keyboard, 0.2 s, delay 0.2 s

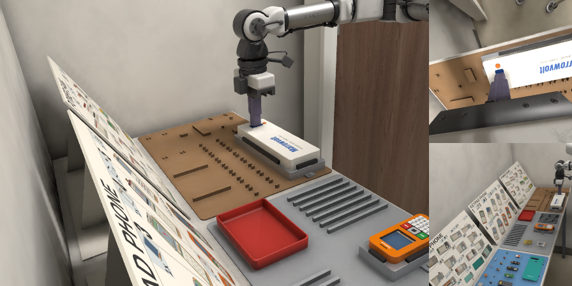R 66 345 841, -1 100 0, 43 0 -91, 0. Base. Camera 405, -4 43 90, 99 10 0

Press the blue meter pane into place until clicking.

> a9 r32 s4 z62
